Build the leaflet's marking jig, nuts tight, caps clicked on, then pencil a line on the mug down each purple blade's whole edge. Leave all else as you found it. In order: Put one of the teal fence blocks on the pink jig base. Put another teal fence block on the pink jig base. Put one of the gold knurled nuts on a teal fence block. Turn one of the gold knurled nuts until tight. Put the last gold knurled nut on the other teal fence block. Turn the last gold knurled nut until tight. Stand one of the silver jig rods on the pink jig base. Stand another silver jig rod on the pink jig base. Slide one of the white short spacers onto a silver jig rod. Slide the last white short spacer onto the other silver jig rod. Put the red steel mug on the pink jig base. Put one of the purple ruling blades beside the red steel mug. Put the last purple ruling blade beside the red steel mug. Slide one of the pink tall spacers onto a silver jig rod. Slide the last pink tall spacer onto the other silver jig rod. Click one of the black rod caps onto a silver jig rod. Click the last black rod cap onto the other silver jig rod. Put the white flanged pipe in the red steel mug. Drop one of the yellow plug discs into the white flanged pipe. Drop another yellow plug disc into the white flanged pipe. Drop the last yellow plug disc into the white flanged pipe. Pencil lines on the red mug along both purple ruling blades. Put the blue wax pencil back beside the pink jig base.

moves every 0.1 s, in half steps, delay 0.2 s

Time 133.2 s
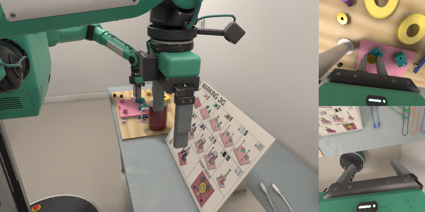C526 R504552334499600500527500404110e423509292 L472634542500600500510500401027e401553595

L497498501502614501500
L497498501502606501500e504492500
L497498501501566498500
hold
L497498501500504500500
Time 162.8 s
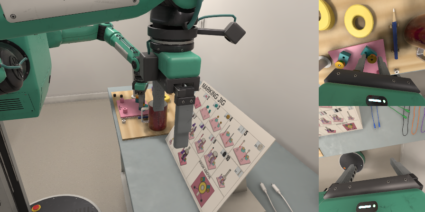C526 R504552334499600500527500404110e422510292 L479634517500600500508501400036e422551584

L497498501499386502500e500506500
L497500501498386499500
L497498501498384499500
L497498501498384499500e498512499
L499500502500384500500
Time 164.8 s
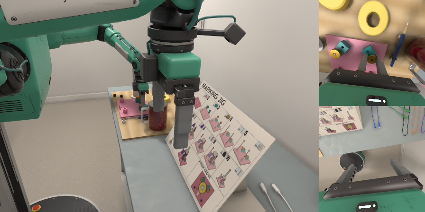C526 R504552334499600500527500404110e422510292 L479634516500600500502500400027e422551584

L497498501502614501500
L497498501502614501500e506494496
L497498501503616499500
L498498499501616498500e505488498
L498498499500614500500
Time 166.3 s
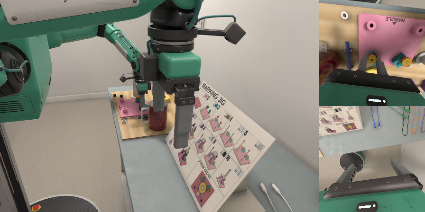C526 R504552334499600500527500404110e422510292 L479634516501600500487500599027e423546583

L498498499500500500510
hold
L497498501500492500500
L497498503500450500500e503500497
L497498503500406500500
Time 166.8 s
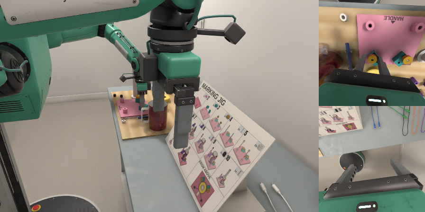C526 R504552334499600500527500404110e422510292 L479634516501600500485500599037e423546583

L497498501498388499500e503506497
L497500501498386499500
L499500502500384500500
L497500501500384500500e503506497
L497498501500384500500
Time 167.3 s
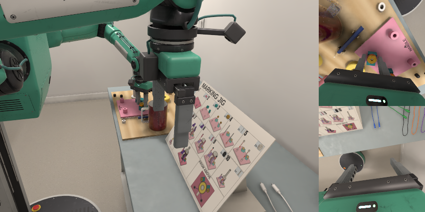C526 R504552334499600500527500404110e422510292 L479634516500600500408500540037e423548584

L497498501500386500500
L497498501500386500500e499506502
L497498501498384499500
L497500501498384499500
L497500501500384500500e500510500
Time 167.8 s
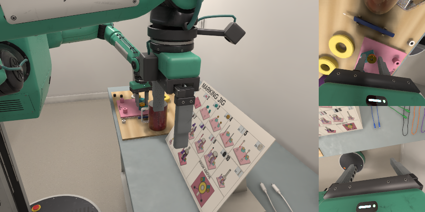C526 R504552334499600500527500404110e422510292 L479634516500600501423501437037e422549584

L497498501500384500500
L497498501498386499500e500502500
L497500501498386499500
L497498501498384499500
L497498501500384500500
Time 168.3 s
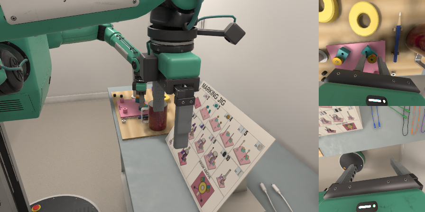C526 R504552334499600500527501404110e422510292 L479634516499600500521500402037e422551584

L497500501500384500500e500506500
L499498502498384499500
L497498501498384499500
L497500501500386500500e497512501
L499500502500394500483
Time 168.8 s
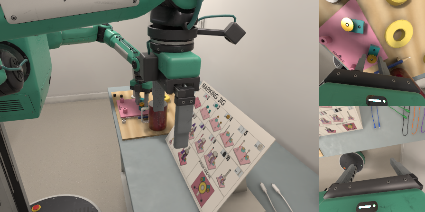C526 R504552334499600500527501404110e422510292 L479634516499600499597500476037e421554585

L497498501498434499500
L497500501498476499500
L497500501500496500500
L497500501500508500500e506496496
L497500501500550500504e505490498
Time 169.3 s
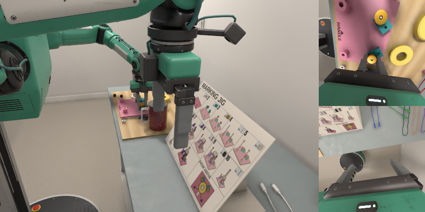C526 R504552334499600500527500404110e422510292 L479634516500600499596500527027e420556585

L497500501500592500500
L497500501500612500500e505490498
L497500501500616500500
L497500501503614499500
L497500501501614498500e506492496
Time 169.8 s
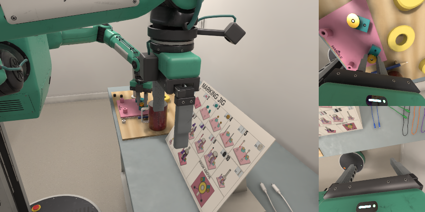C526 R504552334499600500527500404110e422510292 L479634516499600499586500449027e421553585

L497500501500614500500
L497500501502616501500e508490495
L497500501502616501500
L497500501500614500500e506492496
L497500501500614500500
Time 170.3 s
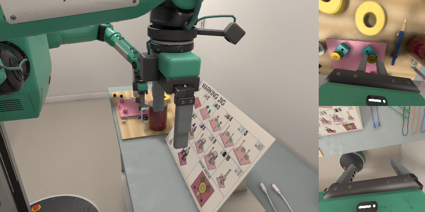C526 R504552334499600500527500404110e422510292 L479634516499600500494500400027e422551584

L497500501503616499500e505488498
L497500501503616499500
L497500501502614501500
L498500499500614500500e505492498
L498500499500614500500
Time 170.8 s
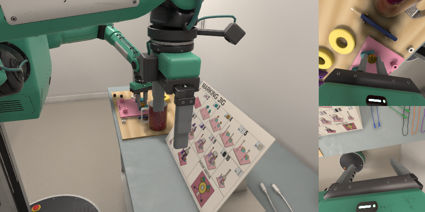C526 R504552334499600500527500404110e422510292 L479634516500600501409500459027e423549584

L497500501501616498500
L497500501501616498500e501496498
L497500501500614500500
L498500499500614500500e503490499
L498500499501614498500
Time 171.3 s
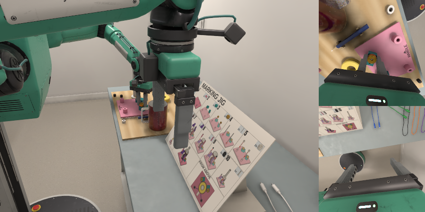C526 R504552334499600500527501404110e422510292 L479634516501600500422500562027e423547584

L498500499501608498500
L497500501500566500500
L497498501500522500500
L497498501500504500500
hold
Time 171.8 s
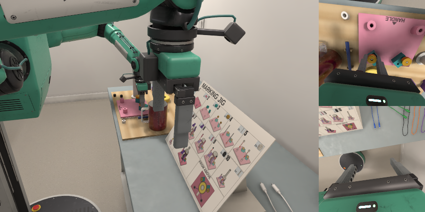C526 R504552334499600500527500404110e422510292 L479634516501600500484501599027e423546583

hold
L498498499500500500510
hold
L497500501
hold
L497498503500492500500
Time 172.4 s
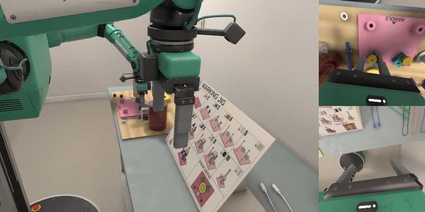C526 R504552334499600500527500404110e422510292 L479634516501600500484500599037e423546583

L497498501500450500500e503494499
L497498501500406500500
L499498502500388500500
L499500502498386499500e501510498
L497500501498384499500
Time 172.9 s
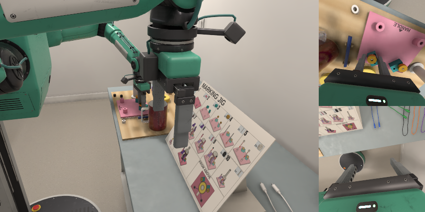C526 R504552334499600500527500404110e422510292 L479634516501600500441500580037e423546583

L497498501500384500500
L497498501500384500500e503506499
L497498501500384500500
L497498501498386499500e500506500
L497500501498386499500
